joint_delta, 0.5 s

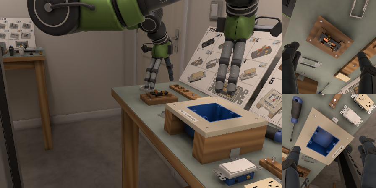R joints 29 0 110 37 -93 119, 461 -359 178, -1 0 -100, -77 -64 1, 126, tips 0 -75 146, 12 74 147, -12 74 147. L joints -38 4 89 -36 -77 -108, 464 -3 80, 1 -4 -100, 86 50 -1, 126, tips 0 74 146, 12 -73 147, -12 -72 147. Torso joints 803. Base. Camera 80 -762 310, 35 88 -32, 93 -37 2

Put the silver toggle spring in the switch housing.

R500500499500500500500t500500500i500500500m500500500 L512556431488496503468t500480500i500519500m500519499 B500500500
